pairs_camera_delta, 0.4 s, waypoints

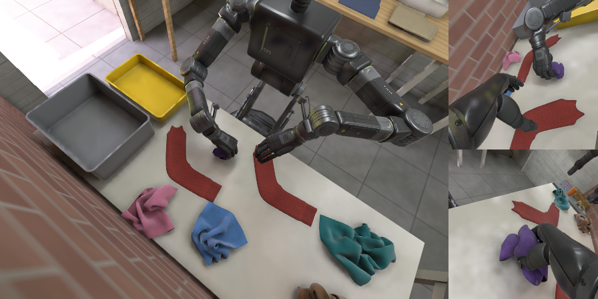R 13 0 964, -5 42 90, 94 32 -10, 9, tips 16 37 123, 21 61 125, 4 61 125, -13 58 122, -28 59 109. L 172 4 798, -7 42 90, 97 -18 16, 89, tips 15 5 124, 21 -99 125, 3 -99 125, -12 -99 122, -27 -99 105. Base. Camera 892, 7 -42 -90

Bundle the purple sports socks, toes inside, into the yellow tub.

R: position x=-1 y=-17 z=-31 grip=-9 thumb thumb_x=+0 thumb_y=+12 thumb_z=-4 index index_x=-1 index_y=-8 index_z=-2 middle middle_x=+0 middle_y=-4 middle_z=-2 ring ring_x=+0 ring_y=-2 ring_z=-1 little little_x=+0 little_y=-1 little_z=+0 | L: position x=+0 y=+0 z=+0 grip=-1 thumb thumb_x=+0 thumb_y=+0 thumb_z=+0 index index_x=+0 index_y=+0 index_z=+0 middle middle_x=+0 middle_y=+0 middle_z=+0 little little_x=+0 little_y=-1 little_z=+0 | base forward=+0 left=+0 turn_left=+0.0
